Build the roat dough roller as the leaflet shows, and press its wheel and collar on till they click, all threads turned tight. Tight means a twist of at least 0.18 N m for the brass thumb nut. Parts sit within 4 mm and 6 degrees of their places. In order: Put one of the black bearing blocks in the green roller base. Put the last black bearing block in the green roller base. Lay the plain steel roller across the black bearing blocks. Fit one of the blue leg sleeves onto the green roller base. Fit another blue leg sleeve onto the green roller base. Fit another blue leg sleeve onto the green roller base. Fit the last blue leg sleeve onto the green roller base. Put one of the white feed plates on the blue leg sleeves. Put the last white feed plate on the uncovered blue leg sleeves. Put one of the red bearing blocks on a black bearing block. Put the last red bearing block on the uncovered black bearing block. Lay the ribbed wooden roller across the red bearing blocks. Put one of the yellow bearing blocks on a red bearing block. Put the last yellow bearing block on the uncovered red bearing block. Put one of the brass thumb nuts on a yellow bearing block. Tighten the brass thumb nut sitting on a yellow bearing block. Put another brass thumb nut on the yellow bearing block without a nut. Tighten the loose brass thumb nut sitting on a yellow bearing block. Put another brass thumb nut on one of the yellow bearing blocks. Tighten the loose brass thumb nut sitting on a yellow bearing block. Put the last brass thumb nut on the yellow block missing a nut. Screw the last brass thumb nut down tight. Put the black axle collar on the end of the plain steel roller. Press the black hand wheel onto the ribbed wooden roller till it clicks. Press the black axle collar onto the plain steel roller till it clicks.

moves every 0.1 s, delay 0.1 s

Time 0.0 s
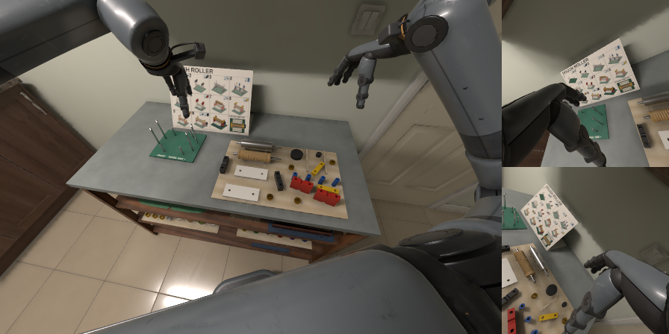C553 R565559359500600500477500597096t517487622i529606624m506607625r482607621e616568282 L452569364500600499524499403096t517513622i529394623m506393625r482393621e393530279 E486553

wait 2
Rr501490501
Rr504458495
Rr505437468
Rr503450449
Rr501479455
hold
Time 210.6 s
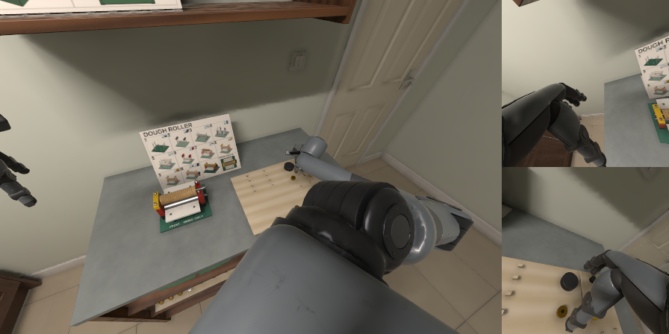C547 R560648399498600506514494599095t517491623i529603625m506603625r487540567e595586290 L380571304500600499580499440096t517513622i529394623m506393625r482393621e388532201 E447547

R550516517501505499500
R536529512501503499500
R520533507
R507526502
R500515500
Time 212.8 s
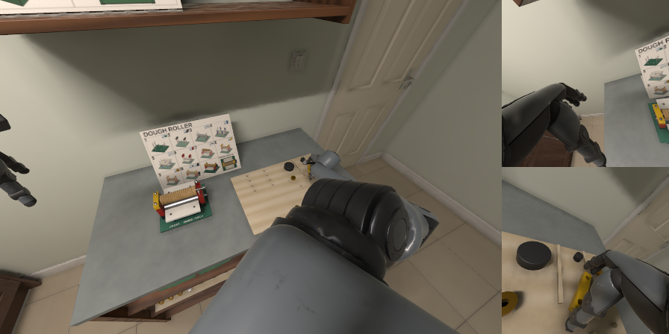C547 R584671406499600507522493597096t517491623i529603625m506603624r487540567e589595295 L380571304500600499580499440096t517513622i529394623m506393625r482393621e388532201 E447547

Rt500512500i499489500m500488500
Rt500505500i500496500m500489500
Rt500500501i500502500m500495500
Rt500509501i500496501m500498501
Rt501521500i499491501m500494500r500500497
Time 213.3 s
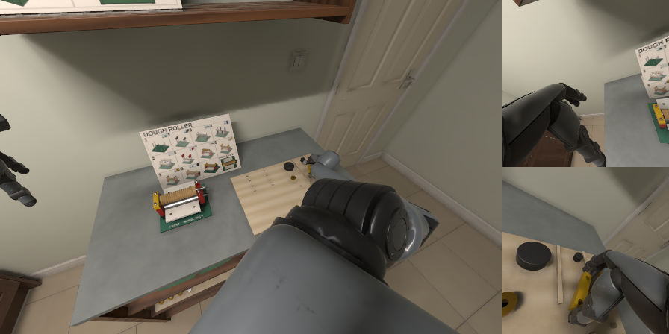C547 R584671406499600508522493597078t517499623i528594625m506594624r487540567e589595295 L380571304500600499580499440096t517513622i529394623m506393625r482393621e388532201 E447547

Rt502530498i499486501m500488500
Rt502531497i499485500m500486499r500500497
Rt502529497i499484500r500500497
Rr500500497
Rt503529498r500500497
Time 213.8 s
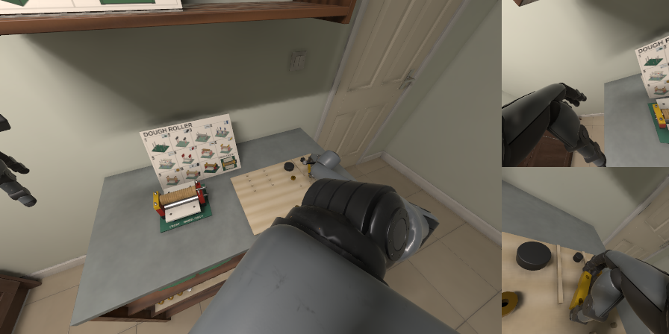C547 R584671406499600508522493597074t516503623i528594625m506594624r487540562e589595295 L380571304500600499580499440096t517513622i529394623m506393625r482393621e388532201 E447547

hold
R500497500r500501497
R499489500
R499474501
R499460500500500499500r500501498e516475497
R489454496500498499500
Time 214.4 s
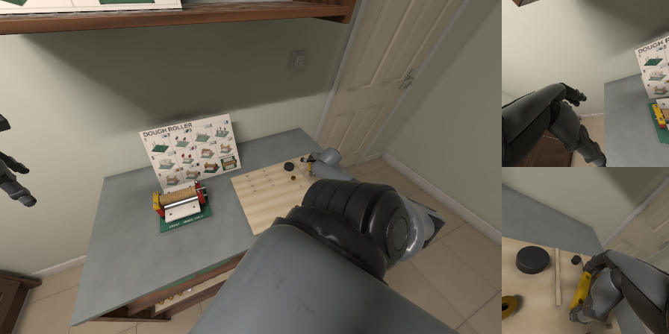C547 R583666406499600507522493597074t516503624i528593625m506594624r487541558e591592294 L380571304500600499580499440096t517513622i529394623m506393625r482393621e388532201 E447547

R473459490500496500500
R457470486500495500500
R446483483500494500500
R441491482499493500500
R439493481499493501500e497505503
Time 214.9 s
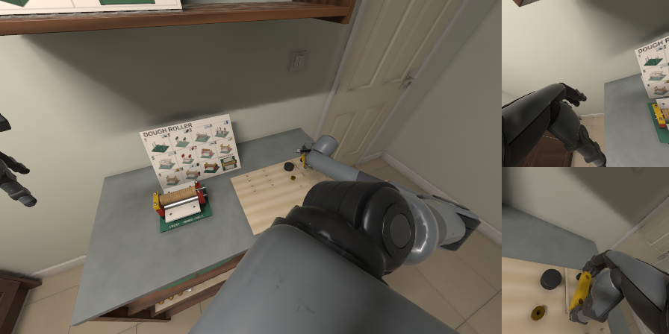C547 R566647401499600508515492598074t516503624i528593625m506594624r487542556e596585290 L380571304500600499580499440096t517513622i529394623m506393625r482393621e388532201 E447547

R439493480500493501500e496505506
R440493480500492500500
R440493481499492500500
R439493481499493501500
R439493480500493501500e487510519
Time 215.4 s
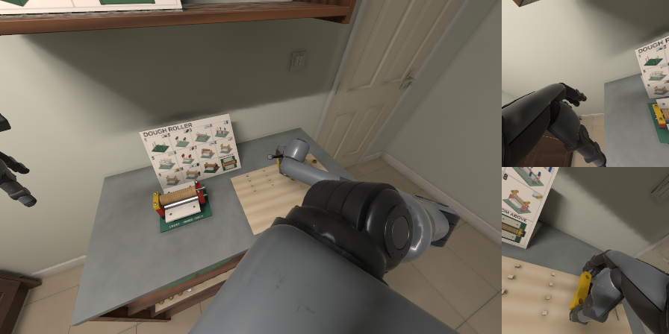C547 R533643391498600508501492600074t516503624i528593625m506594624r487542556e592589294 L380571304500600499580499440096t517513622i529394623m506393625r482393621e388532201 E447547

R440493480500492500500t504529498r500501500e485509523
R440493481500492500500e481511525
R440493481499493501500e477513527
R440493480499493501500
R440493480500493500500
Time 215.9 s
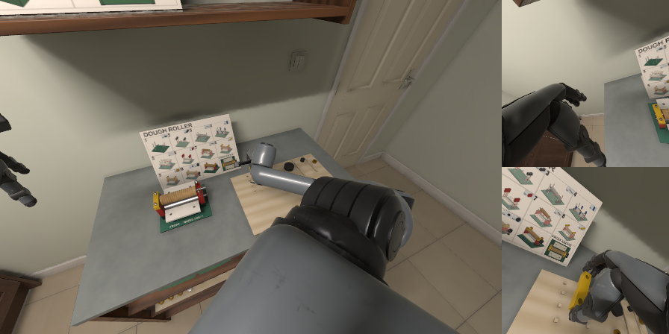C547 R499640380497600507488492599074t517503624i528593625m506593624r486543556e583596307 L380572304500600499580499440096t517513622i529394623m506393625r482393621e388532201 E447547

R440493481500492500500
R440493481499492501500
R440493480499493501500e457513524
R440492480500493500500e453511522
R443494481500493500500e453510516
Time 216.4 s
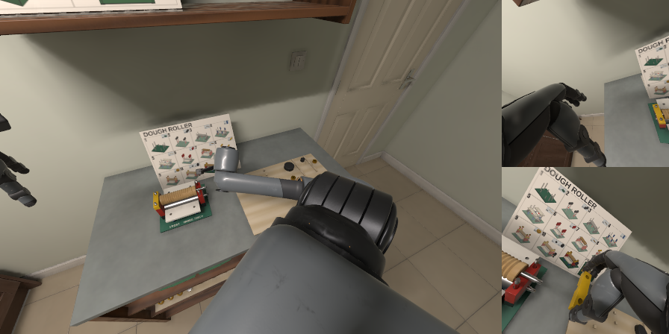C547 R466636370495600506475493597074t517503624i528593625m506593624r486543556e562604321 L380571304500600499580499440096t517513622i529394623m506393625r482393621e388532201 E447547

R448498483500493501500e457508511
R462504488500495501500e469506506
R481510494
R495510498
R500507499
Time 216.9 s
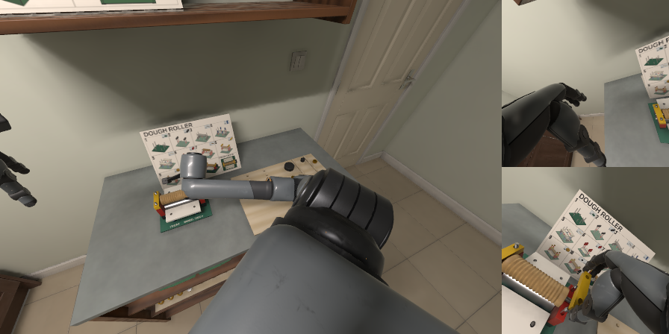C547 R443637363495600506466493594074t517503624i528593625m506593624r486543556e543608326 L380572304500600499580499440096t517513622i529394623m506393625r482393621e388532201 E447547

hold
hold
R500500500
hold
hold
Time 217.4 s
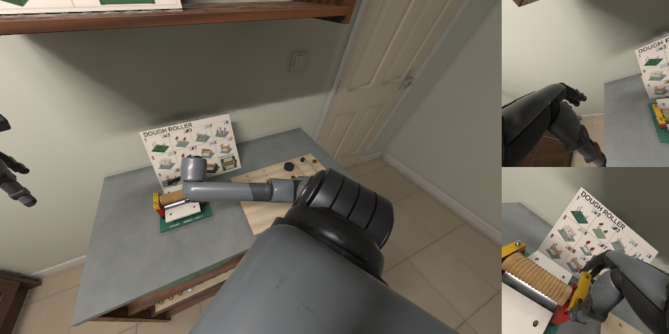C547 R442639362495600506466493594074t517503624i528593625m506593624r486543556e543609325 L380571304500600499580499440096t517513622i529394623m506393625r482393621e388532201 E447547

hold
R501502499
R502505498500501499500
R502506498
R501506499500501500500
